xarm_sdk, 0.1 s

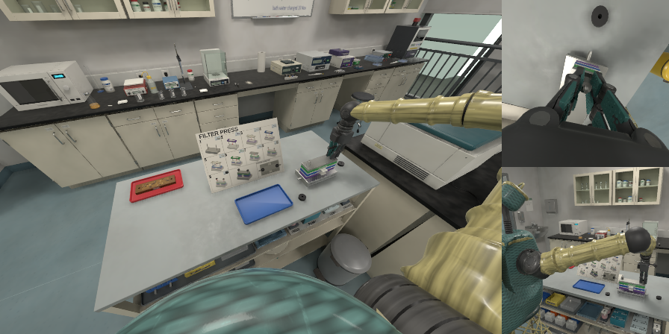R 685 -600 128, -1 0 -100, -98 -19 1, 15. Base. Head -14 44. Camera 130 -21 687, 70 -17 -69, -24 -97 0
arm.set_servo_cartesian([685.3, -600.4, 127.7, 179.7, 0.3, -79.1])
arm.set_gripper_position(112)
base.move(0.0, 0.0, 0.0)
head.move(-13.8, 44.0)

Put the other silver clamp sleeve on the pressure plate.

arm.set_servo_cartesian([685.6, -600.3, 125.2, 179.8, 0.3, -79.1])
arm.set_gripper_position(1)
